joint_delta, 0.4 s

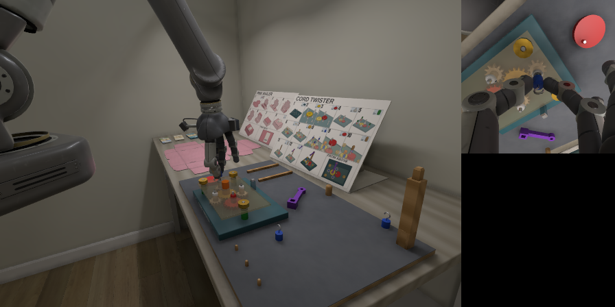R joints 14 28 -7 126 4 29 -54, 469 -148 106, 4 1 -100, 96 27 4, 12, tips 0 -18 175, 30 96 176, 0 17 178, -30 94 176. Torso joints 804. Base. Camera -63 -547 374, 79 52 -32, 53 -85 -8

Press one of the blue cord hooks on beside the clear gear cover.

R510512510504514477497488t500507498i500500500m500490497r500500500 B500500500
